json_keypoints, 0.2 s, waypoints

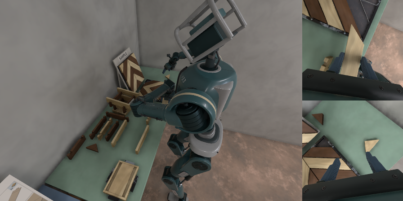R 408 -605 123, 44 -23 -87, -45 -89 0, 72. L 283 -213 90, 19 -30 -93, -96 -27 -10, 47. Base. Camera 23 651 837, 31 -70 -64, -92 -39 -2
{"right": {"points": [355.5, -577.5, 227.3, 429.1, -563.6, 122.9, 387.3, -645.5, 123.0]}, "left": {"points": [260.5, -176.3, 202.5, 250.8, -221.8, 87.0, 314.8, -203.8, 93.8]}, "base": [0.0, 0.0, 0.000]}

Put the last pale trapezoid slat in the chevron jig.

{"right": {"points": [355.7, -577.9, 226.9, 429.3, -563.9, 122.5, 387.6, -645.8, 122.5]}, "left": {"points": [260.7, -176.7, 202.5, 255.7, -220.9, 87.4, 310.2, -205.4, 93.2]}, "base": [-9.2, -31.8, 0.054]}
